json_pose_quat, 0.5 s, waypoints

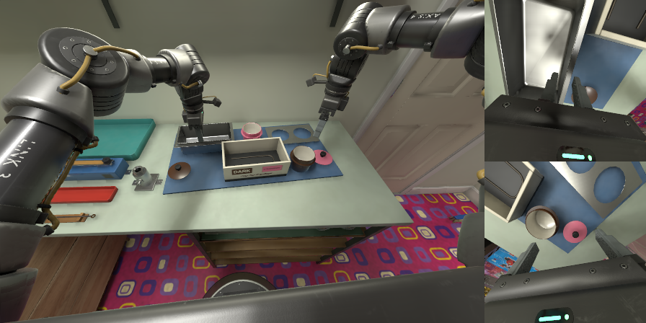R 596 -342 183, 0 0 -100, 82 -57 0, 110. L 661 114 112, 0 0 -100, -100 -3 0, 28. Camera 128 -7 540, 66 -6 -75, -9 -100 0
{"right": {"position": [0.596, -0.342, 0.183], "rotation": [0.001, -0.886, -0.463, -0.002], "gripper": 0.110}, "left": {"position": [0.661, 0.114, 0.112], "rotation": [0.001, -0.717, 0.697, -0.001], "gripper": 0.028}}

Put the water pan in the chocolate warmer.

{"left": {"position": [0.655, 0.104, 0.095], "rotation": [0.000, -0.718, 0.696, -0.001]}}
